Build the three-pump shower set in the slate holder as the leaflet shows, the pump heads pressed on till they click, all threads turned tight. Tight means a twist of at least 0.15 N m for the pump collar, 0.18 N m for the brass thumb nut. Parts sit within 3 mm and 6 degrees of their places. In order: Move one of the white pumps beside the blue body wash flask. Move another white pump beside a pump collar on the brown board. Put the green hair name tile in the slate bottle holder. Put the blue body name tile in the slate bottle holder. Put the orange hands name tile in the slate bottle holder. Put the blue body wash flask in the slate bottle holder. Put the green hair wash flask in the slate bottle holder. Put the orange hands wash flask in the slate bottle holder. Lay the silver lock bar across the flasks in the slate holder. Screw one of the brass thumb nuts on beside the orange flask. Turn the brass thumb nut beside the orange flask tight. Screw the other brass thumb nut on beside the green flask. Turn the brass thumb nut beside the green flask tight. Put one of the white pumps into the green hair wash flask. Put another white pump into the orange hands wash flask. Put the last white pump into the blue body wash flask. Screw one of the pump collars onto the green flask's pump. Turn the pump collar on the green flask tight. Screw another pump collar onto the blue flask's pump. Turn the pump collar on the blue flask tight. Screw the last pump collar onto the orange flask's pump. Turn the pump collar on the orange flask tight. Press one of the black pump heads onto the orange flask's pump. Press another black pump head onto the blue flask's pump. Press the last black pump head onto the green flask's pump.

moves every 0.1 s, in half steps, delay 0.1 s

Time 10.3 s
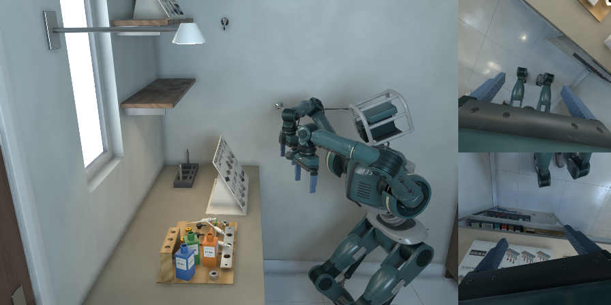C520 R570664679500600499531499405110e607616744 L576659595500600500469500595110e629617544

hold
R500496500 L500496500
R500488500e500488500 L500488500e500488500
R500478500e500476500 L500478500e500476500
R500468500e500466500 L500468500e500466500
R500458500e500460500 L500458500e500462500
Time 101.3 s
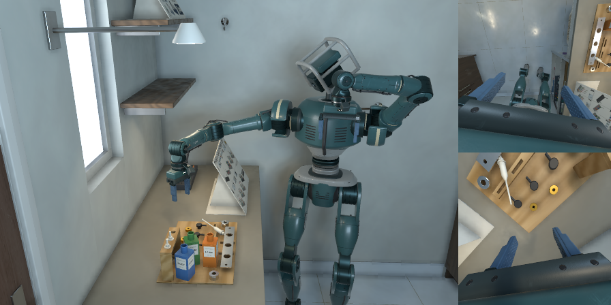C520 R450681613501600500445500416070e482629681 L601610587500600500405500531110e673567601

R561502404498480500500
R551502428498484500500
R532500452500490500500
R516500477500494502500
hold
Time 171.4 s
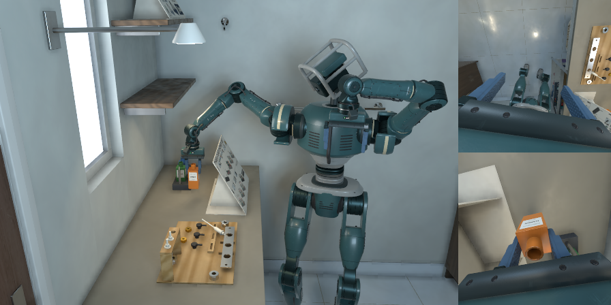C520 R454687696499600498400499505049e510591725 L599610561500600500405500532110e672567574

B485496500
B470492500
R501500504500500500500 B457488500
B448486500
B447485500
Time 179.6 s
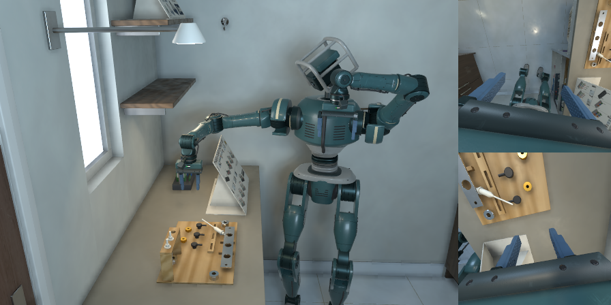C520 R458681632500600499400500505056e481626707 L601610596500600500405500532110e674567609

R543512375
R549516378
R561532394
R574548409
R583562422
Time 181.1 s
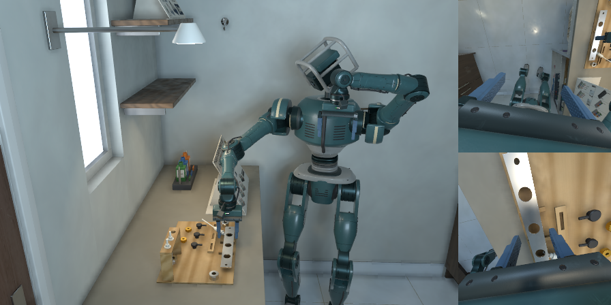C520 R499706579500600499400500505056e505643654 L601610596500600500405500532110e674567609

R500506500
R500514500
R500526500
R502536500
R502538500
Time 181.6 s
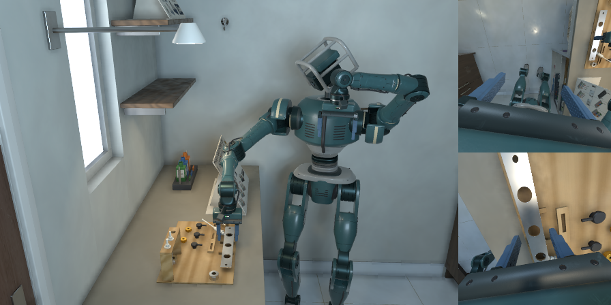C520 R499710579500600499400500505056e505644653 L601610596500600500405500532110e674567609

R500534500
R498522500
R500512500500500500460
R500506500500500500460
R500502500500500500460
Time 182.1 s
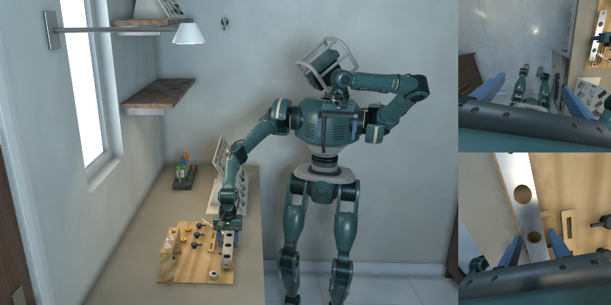C520 R499717579500600499400500505047e508647652 L601610596500600500405500532110e674567609

R500500500500500500460
R500500500500500500490
R500500500500500500490
R500498500500500500490
R500492500
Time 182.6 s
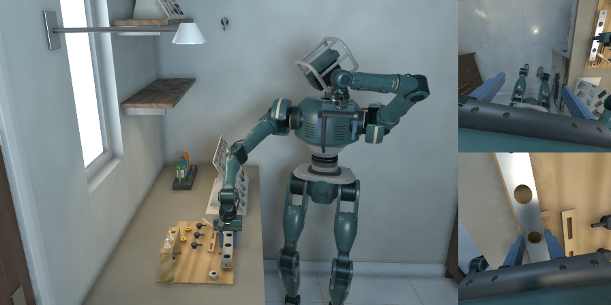C520 R499717579500600499400500505039e508647652 L601610596500600500405500532110e674567609

R496482501
R482460506
R466442512
R442424519
R421414526
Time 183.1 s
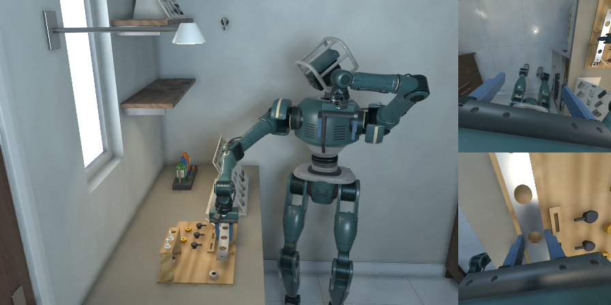C520 R494708581500600499400500505039e504644655 L601610596500600500405500532110e674567609

R410406531
R409408533500500500500
R410414540
R415426551
R426448574
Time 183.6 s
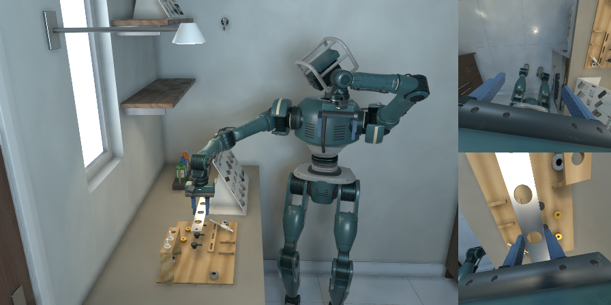C520 R470684590500600499400500505039e495632661 L601610596500600500405500532110e674567609

R439472598
R447490617
R450496626
R452500626
R452500628
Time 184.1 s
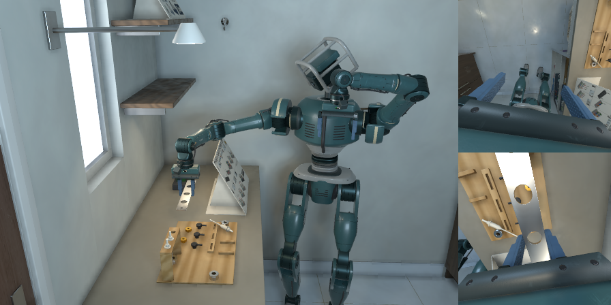C520 R454678619499600499400500505039e484629686 L601610596500600500405500532110e674567609

R452500626
R452500628
R452500628
R452498626
R452498626
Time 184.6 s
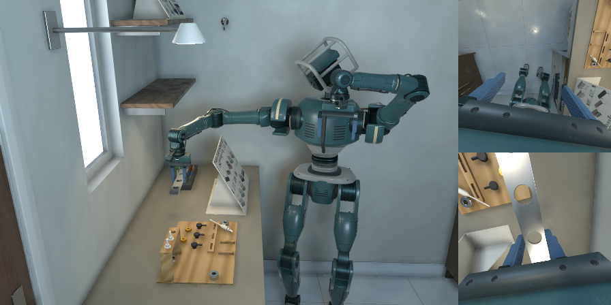C520 R441679653500600498400500505039e482622715 L601610596500600500405500532110e674567609

R454500627
R454500627
R452498628
R452498628
R452500628
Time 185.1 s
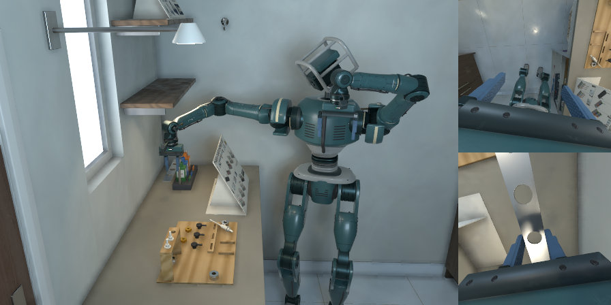C520 R429679688500600498400500505039e487611733 L601610596500600500405500532110e674567609

R452500626
R454500627e507500514
R469502624e510504519
R489508621
R518514618502498500500
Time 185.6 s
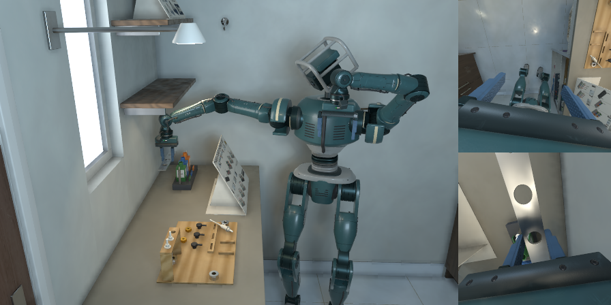C520 R418680722499600498400499505039e489608738 L601610596500600500405500532110e674567609

R542518615
R557522611
R558524601
R545518575e537496544
R531510551
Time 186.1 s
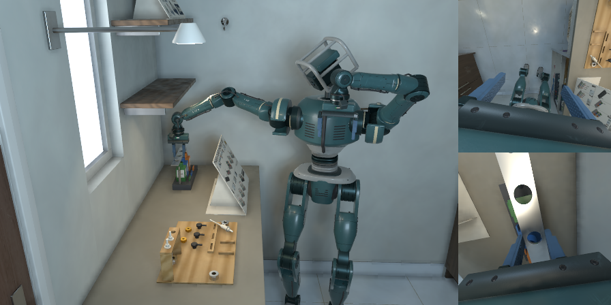C520 R430686751499600499400499504039e499603752 L601610596500600500405500532110e674567609

R515506524
R504500507
hold
hold
R500500500500500508500
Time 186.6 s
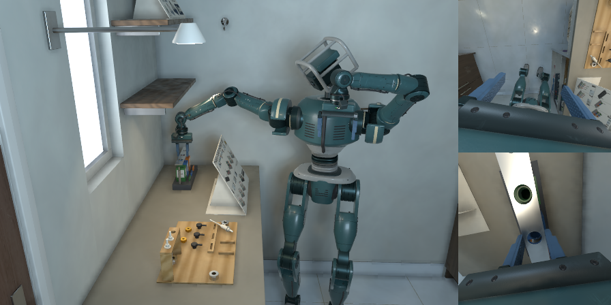C520 R433687756499600499400499504039e503603756 L601610596500600500405500532110e674567609

R500502500502500519500
R500502500502500527500
R500502498500500527500
R500504498500500518500
R500506498
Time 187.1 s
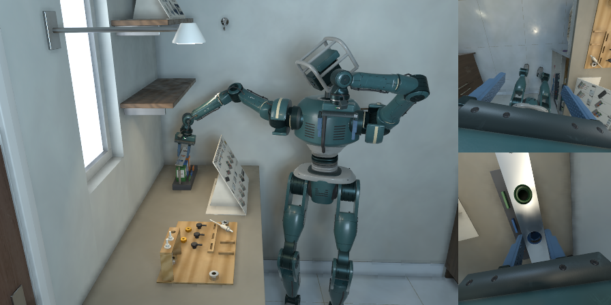C520 R433687756481598500402481505039e509598760 L601610596500600500405500532110e674567609

R496504499500500500500
R494502501499500494500
R496504501500500484500
R500504500499500477500
R500504500500500475500
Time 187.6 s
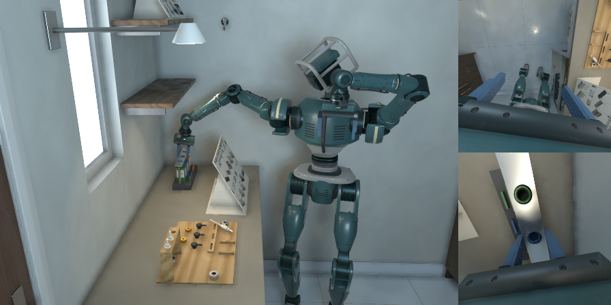C520 R432689755487599499401487504039e507600759 L601610596500600500405500532110e674567609

R502504500499500479500
R502504500499500487500
R502504500
R502506500
R502506499
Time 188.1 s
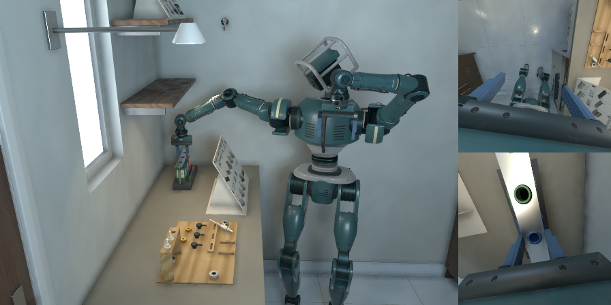C520 R432690756499600499400499504039e501605755 L601610596500600500405500532110e674567609

R500504500
hold
hold
hold
R500502500
R500508500
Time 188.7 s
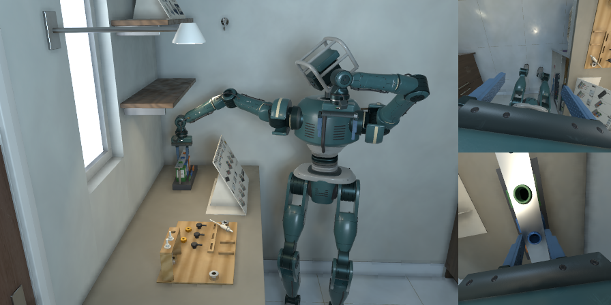C520 R432691756499600499400499504039e501605755 L601610596500600500405500532110e674567609

R500514500
R500516500
R500514500
R500510500500500500513
hold
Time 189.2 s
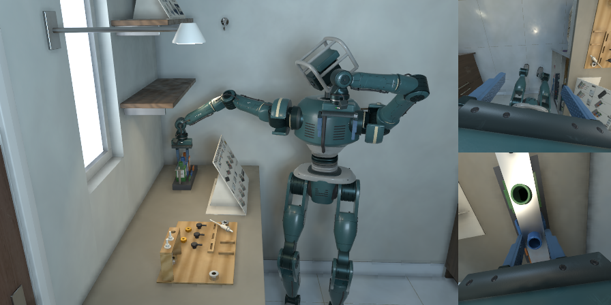C520 R432695755499600499400499504040e500607754 L601610596500600500405500532110e674567609

R500504500
hold
hold
R500490500
R500480498
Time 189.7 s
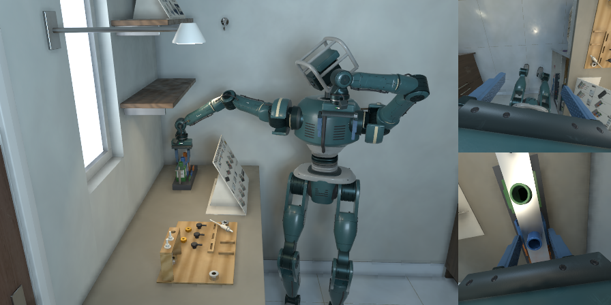C520 R432695756499600499400499504052e500607754 L601610596500600500405500532110e674567609

R499470489500498500500
R497462472500494500500
R494462439500488500500
R491466409500482500490
R488472388500478500500
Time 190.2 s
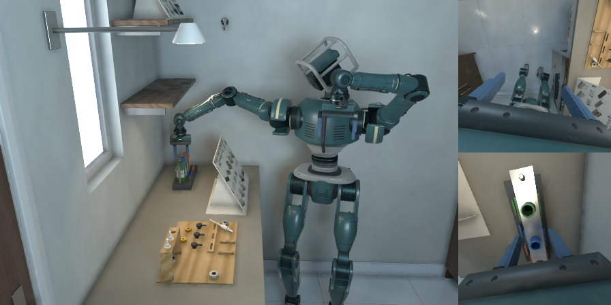C520 R431686746499600499400499498052e501602753 L601610596500600500405500532110e674567609

R487476379500474500500e476502471
R491480376500474500500e476510471
R498484376498474500500
R510490375500474500500
R520496375500474500500
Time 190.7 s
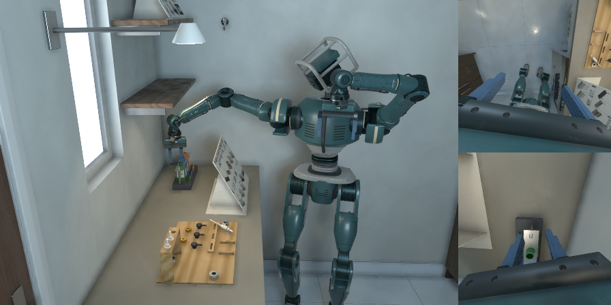C520 R430680714500600499403499474042e495602746 L601610596500600500405500532110e674567609

R528504377500474500500
R534512381498474500500
R540526386498476500500
R549542395500476500500
R555554402500476500500
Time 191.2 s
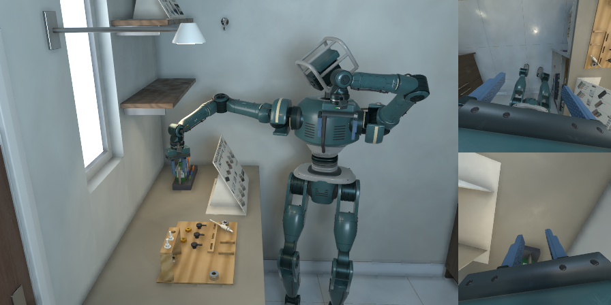C520 R439684682500600499412499452042e488607736 L601610596500600500405500532110e674567609

R556560405498476500500
R556562409498478500500
R554558416500480500500
R541542436500486500500
R527526459500490500500
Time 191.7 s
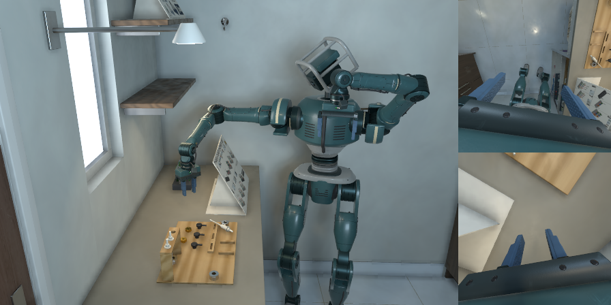C520 R453699657501600499424500435042e483618723 L601610596500600500405500532110e674567609

R511512482
R503504495
hold
hold
B503501500
B512503500
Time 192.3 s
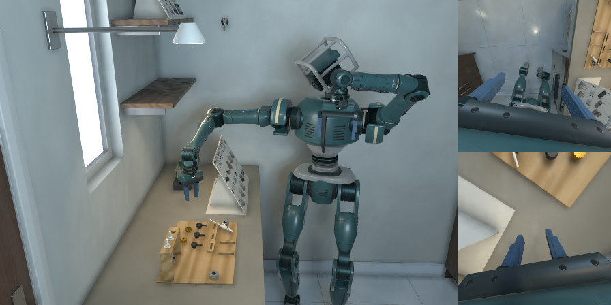C520 R456702654500600499426500433042e482622720 L601610596500600500405500532110e674567609

B524507500
B536510500
B546513500
B554516500
B559517499
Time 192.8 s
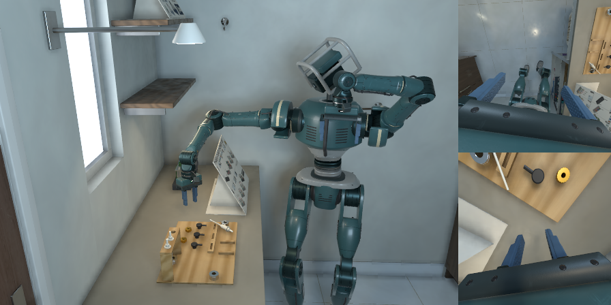C520 R455701639500600499426500433042e482622705 L601610581500600500405500532110e673567594

B561517499
B561517500
B557517500
B550515500
B542512500
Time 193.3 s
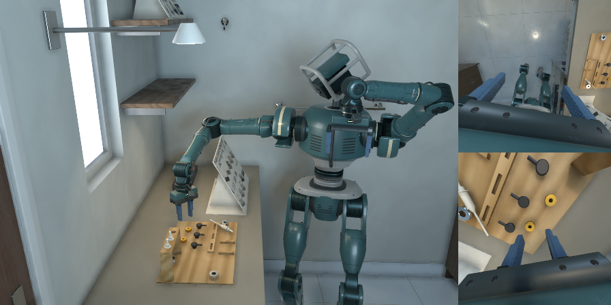C520 R454702605501600499426500433042e481622671 L599610547500600500405500532110e672567561

B532509500
B521506500
hold
hold
hold
